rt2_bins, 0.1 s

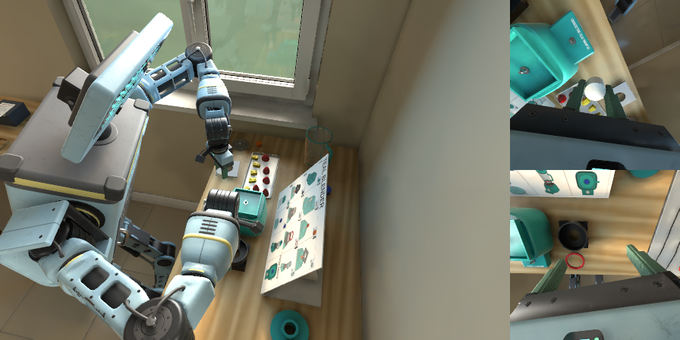R 400 -166 197, 0 0 -100, 0 -100 0, 110. L 371 175 146, 1 0 -100, -53 85 0, 35. Base. Camera 447 -607 1005, 4 68 -74, 100 -5 1

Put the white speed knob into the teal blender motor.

0 128 128 128 128 128 128 0 127 118 124 129 128 114 207 128 128 128
